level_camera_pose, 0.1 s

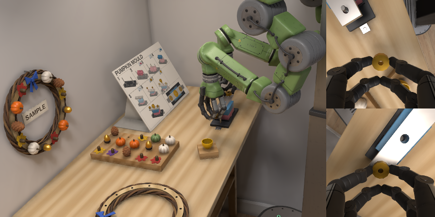R 216 721 1591, 0 100 0, -96 0 -27, 22, tips 18 -18 146, 18 20 146, -18 7 142, -18 -5 142. L 124 713 1349, 0 100 0, 60 0 -80, 24, tips 18 20 146, 18 -20 146, -18 -7 142, -18 6 142. Base. Camera 818, -4 44 90, 100 9 0
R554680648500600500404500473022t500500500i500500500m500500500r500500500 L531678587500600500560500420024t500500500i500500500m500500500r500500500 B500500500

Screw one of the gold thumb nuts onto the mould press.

R556681648500600500403500526007t500517493i499477491m500491496r500509496 L531678587500600500560500420009t500486495i500521492m500504498r500496498
